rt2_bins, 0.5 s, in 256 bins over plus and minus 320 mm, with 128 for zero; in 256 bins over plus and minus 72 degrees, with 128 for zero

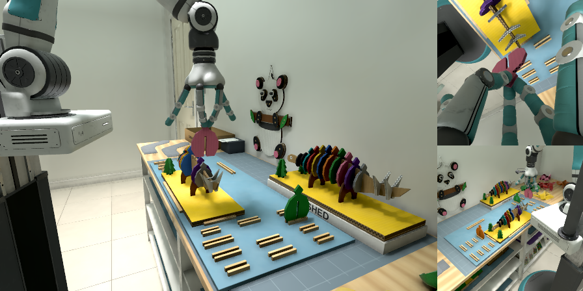R 480 -28 291, 0 -1 -100, 28 -96 1, 2, tips 0 -9 146, 98 -32 141, 5 7 147, -6 7 147, -95 -31 143. Base. Camera 435 -670 371, 12 97 -22, 99 -13 -1

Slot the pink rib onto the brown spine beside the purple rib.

0 121 173 123 127 128 128 237 128 128 128 128 128 128 128 128 128 128 128 129 128 128 128 128 128 128
